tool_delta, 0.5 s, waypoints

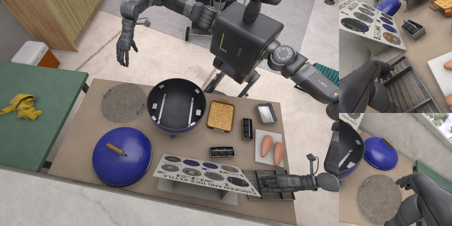R -233 669 691, 0 100 0, -41 0 -91, 96, tips 15 -12 123, 21 106 124, 4 106 125, -13 107 122, -28 104 102. L 501 913 76, -4 100 4, 100 4 -2, 73, tips -8 -15 123, 21 -109 123, 3 -96 128, -12 -96 123, -29 -119 90. Base. Camera 973, -3 89 45, 100 3 0

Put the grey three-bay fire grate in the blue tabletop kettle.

R500500500t500500500r500500500 L500500500500500500501t500500500i500499500m500500500r500500500l500500500 B505501574
